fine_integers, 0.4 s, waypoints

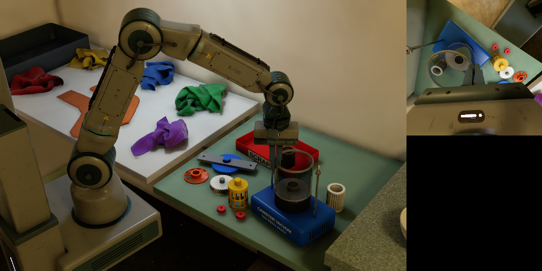R 433 -312 976, 0 0 -100, -65 76 0, 4. Base. Camera -426 -1059 1792, 54 65 -54, 75 -66 -5
43347,-31245,97575,-10973,29430,-40,351,0,0,0

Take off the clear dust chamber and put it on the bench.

43411,-31258,99647,-10973,29426,-29,476,0,-1,-2
